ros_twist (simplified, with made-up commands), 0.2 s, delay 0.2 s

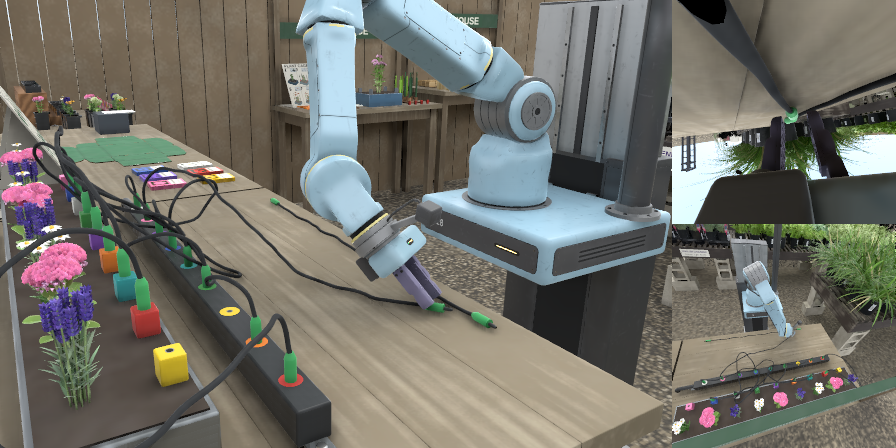R 433 233 22, -39 57 -72, -83 -56 -1, 24. Base. Camera 886 799 352, -47 -83 -30, -87 49 0

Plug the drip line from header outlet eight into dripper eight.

twist: {linear: {x: 0.000, y: 0.000, z: -0.003}, angular: {x: 0.00, y: 0.00, z: 0.00}}
gripper: {position: 0.024}
cmd_vel: {linear: {x: 0.000, y: 0.000}, angular: {z: 0.00}}
